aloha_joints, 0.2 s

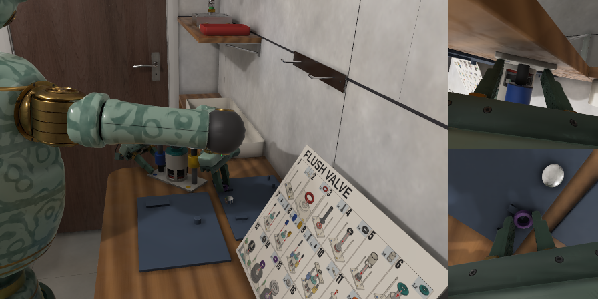R joints 90 64 -99 104 96 -92 -12, 485 -384 29, 13 -18 -97, -98 9 -15, 27. L joints 67 10 -80 69 -80 49 -78, 494 -134 22, -9 -86 -51, 99 -10 0, 55. Torso joints 317. Base. Camera -426 -845 594, 82 41 -40, 46 -89 3
[1.173, 0.180, -1.403, 1.196, -1.399, 0.861, -1.367, 0.50, 1.562, 1.110, -1.720, 1.814, 1.682, -1.607, -0.207, 0.24, 0.317, 0.000, 0.000, 0.000]

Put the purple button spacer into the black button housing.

[1.172, 0.172, -1.419, 1.177, -1.411, 0.862, -1.365, 0.50, 1.563, 1.107, -1.719, 1.808, 1.684, -1.606, -0.211, 0.20, 0.316, 0.000, 0.000, 0.000]
